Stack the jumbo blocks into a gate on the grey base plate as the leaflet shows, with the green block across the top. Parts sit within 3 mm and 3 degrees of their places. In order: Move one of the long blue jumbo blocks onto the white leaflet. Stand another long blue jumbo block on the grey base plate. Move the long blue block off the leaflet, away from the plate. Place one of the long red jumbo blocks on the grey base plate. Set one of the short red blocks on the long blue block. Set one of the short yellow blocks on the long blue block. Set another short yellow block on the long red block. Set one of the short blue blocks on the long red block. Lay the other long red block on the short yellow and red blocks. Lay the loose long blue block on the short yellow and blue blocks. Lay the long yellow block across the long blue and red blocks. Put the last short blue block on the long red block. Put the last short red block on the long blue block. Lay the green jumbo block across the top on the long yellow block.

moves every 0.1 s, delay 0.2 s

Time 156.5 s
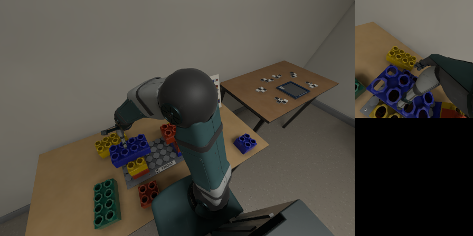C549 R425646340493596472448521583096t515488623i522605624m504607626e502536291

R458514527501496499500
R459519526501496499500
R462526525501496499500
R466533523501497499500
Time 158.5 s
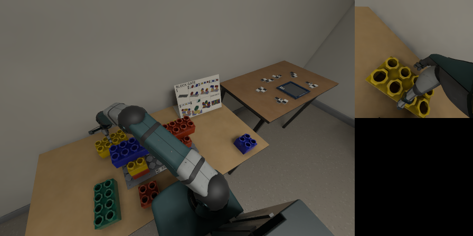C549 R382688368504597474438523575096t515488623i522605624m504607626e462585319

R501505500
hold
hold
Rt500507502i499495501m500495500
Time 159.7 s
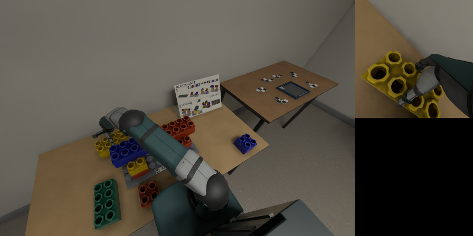C549 R382696368504597474438522575090t515492624i521598626m504598625e460590320

Rt500510502i500495501m500498500
Rt500517503i500491502m500496500
Rt500519503i500490501m500494500
R500499500t500517502m500493500
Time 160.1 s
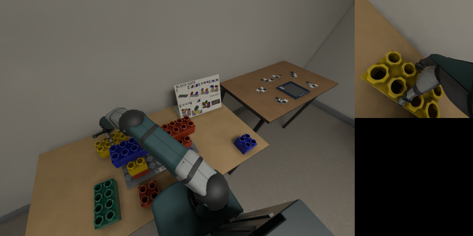C549 R382696368504597474438522575088t515493624i521596626m504596625e460589320

R501489500t500514502
R503477500i500490502m500492500
R507463499
R511456498
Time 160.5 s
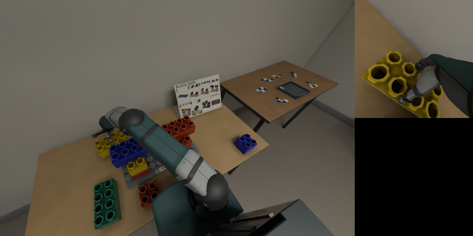C549 R382693368503597474438522575084t515497625i521596626m504596625e461588319

R515450498
R518448497500500499500
R519446497
R520446497
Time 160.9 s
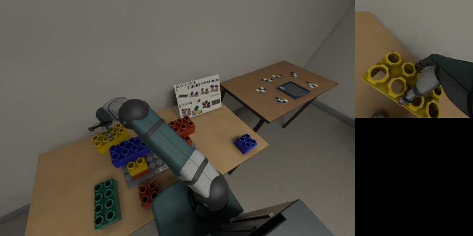C549 R387675367503597475438522576084t515496625i521595627m504596625e466575317

R522448496500500499500
R525450496
R530452495500501499500
R536456494500501499500
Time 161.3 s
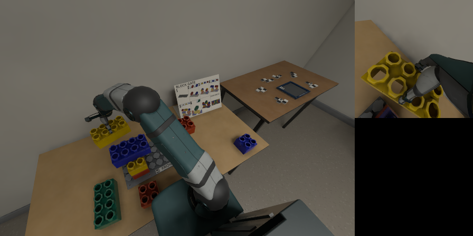C549 R396653366504597476438522576084t515496625i521595627m504596625e476559311

R541462493501501499500
R545468492501502499500
R550479492500502498500
R554489492500503498500
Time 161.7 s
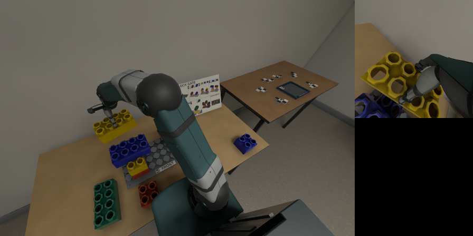C549 R411636363504597477440521577084t515496625i521595627m504596625e489546304

R556495492501503498500
R556497491501503498500
R557498491500504498500
R556498492500505498500
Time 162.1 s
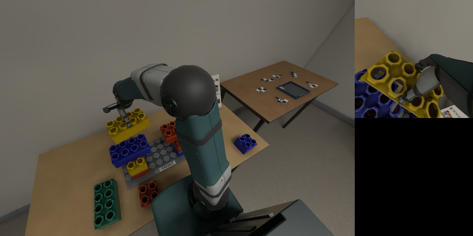C549 R433632359504598478443520580084t515496625i521595627m504596625e504537294

R553498493500505498500
R548499494501505498500
R537499496500504499500
R527499498500503499500
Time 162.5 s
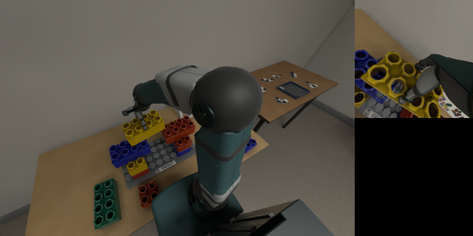C549 R452631355505598479449520583084t515496625i521595627m504596625e517532284

R515499500500502499500
R508500501t501514502i499491501
hold
hold
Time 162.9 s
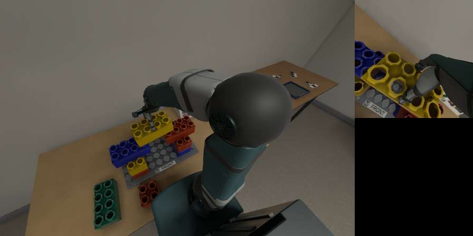C549 R464631354504598479453520586084t515496625i521595627m504596625e522531278

hold
R500508500500501500500
R499516501
R499517501499501500500
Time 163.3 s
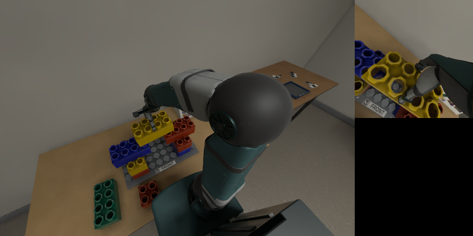C549 R464632354505598479453520586084t516496625i521595626m504596625e522531278

R500512500
R501508500
R501508500
R501509501
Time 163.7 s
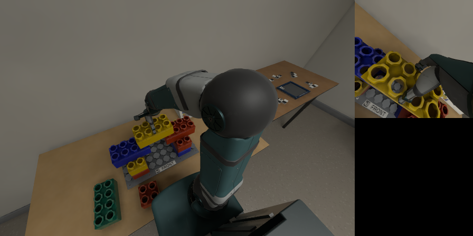C549 R464638354504598478454521586084t516496625i521595626m504596625e520532281

R501509501501499500500
R503509501
R503509501500499499500
R502506501
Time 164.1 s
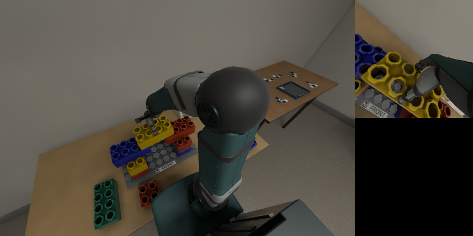C549 R464642354505598479454520586084t516496625i521595626m504596625e519532283

R501503501
hold
hold
R501502501t500507501i500495500m500497500
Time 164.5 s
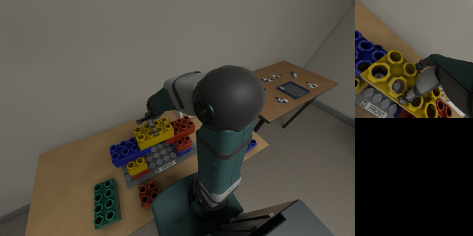C549 R465644355505598479453521586084t515496625i521595626m504595625e518532285

Rt500501500i500501500m500501500
Rt500498500i500502500m500502500
Rt500497499i500501501m500504500
Rt500496499i500506499m500511500
Rt500496499i500507498m500509500
Rt501496499
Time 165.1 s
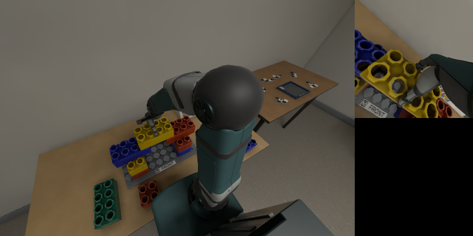C549 R465644355506598479453521586092t515491624i521598627m504599625e518532285

Rt500498499i500504499
hold
hold
hold
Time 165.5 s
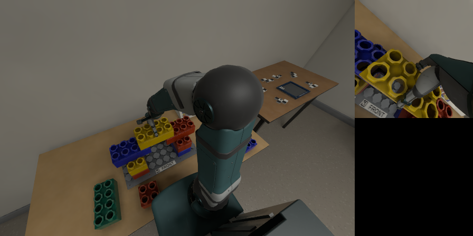C549 R465644355506598479453521586096t516488623i521604625m504606625e518532285

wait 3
R500494500
R500483500
R502471500
R505462501500502500500
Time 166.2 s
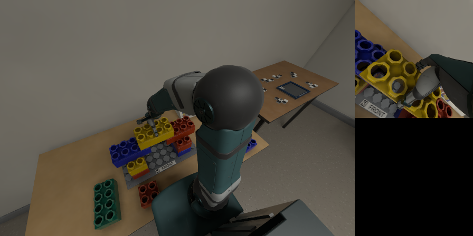C549 R465644355506598479453521586096t515488623i521606624m504606625e518532285

R515464505500506501500
R529476510499512501500
R538489513499516502500
R542496515499518502500
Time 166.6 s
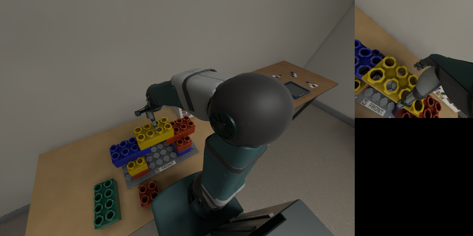C549 R468630356504598479457520588096t515488623i521606624m504606625e523531277

R544501515499519502500
R544505515499519502500
R544510516499518502500
R545516516499518502500
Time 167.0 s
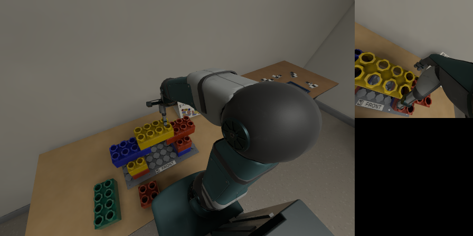C549 R483627361495597478479521596096t515488623i521606624m504606625e526531273

R545521515500518502500
R546523514500519502500
R545523513500518502500
R542522513500516502500
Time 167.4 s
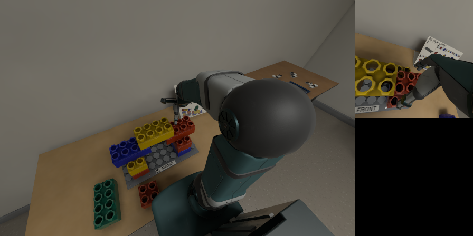C549 R499632367486597479504522598096t515488623i521606624m504606625e526531275

R535518511501513501500
R528514508501510501500
R520509505500507501500
R511505502500503500500
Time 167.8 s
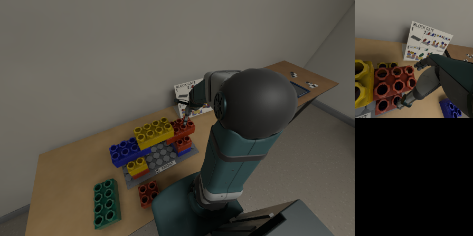C549 R514641372478596483526522594096t515488623i521606624m504606625e526531282

hold
hold
hold
hold
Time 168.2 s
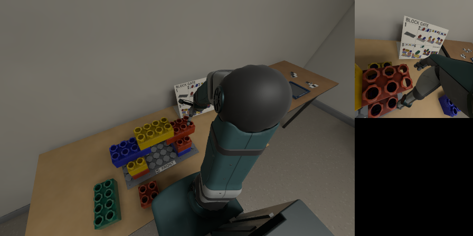C549 R519643373476596485531523592096t515488623i521606624m504606625e526532284

hold
hold
B493500496
B482500488
B468501479
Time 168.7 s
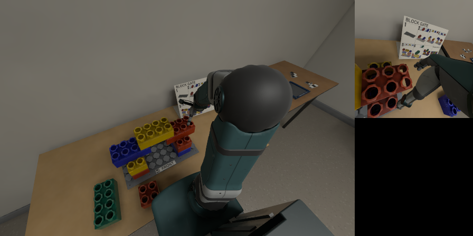C549 R520643373477596485531522592096t515488623i521606624m504606625e526532285

B457501471
B447502465
B440502460
B436503457
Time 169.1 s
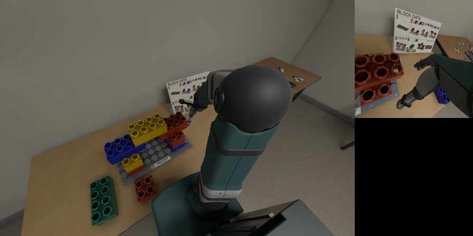C549 R520643373477596485531522592096t515488623i521606624m504606625e525532287

B434503457
R500500500 B436502458
B440502462
B448502465
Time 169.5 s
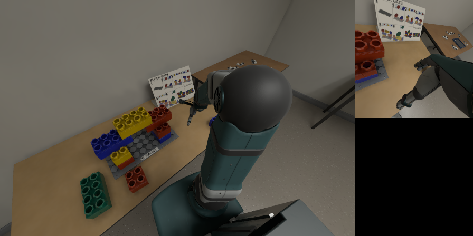C549 R519643373477596485531522592096t515488623i521606624m504606625e524532287

B457501472
B470501481
B482500489
R499501502 B496500494
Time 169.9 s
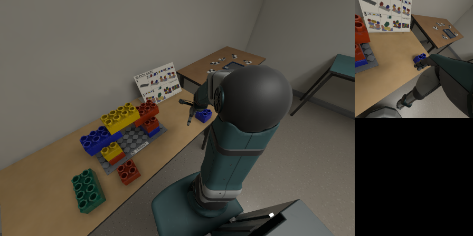C549 R519643373477596485531522592096t515488623i521606624m504606625e525532286

B510500492
B523500482
B534499472
R501500501 B544499462
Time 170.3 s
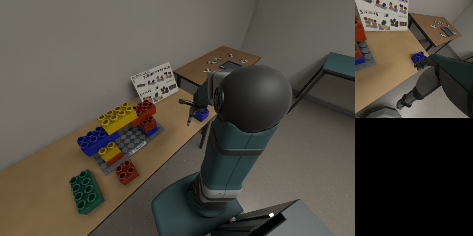C549 R519643374477596485531522593096t515488623i521606624m504606625e526532284

R501500501 B554498456
B561497451
B566497447
B568497447
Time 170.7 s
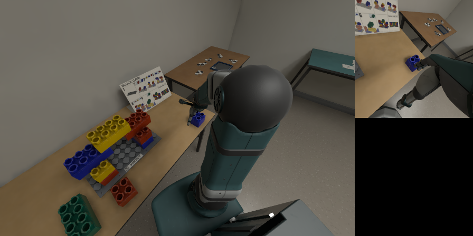C549 R520643374477596485531522593096t515488623i521606624m504606625e527532282

B568497447
R501500500500501500500 B565497448
B560497451
B554498457
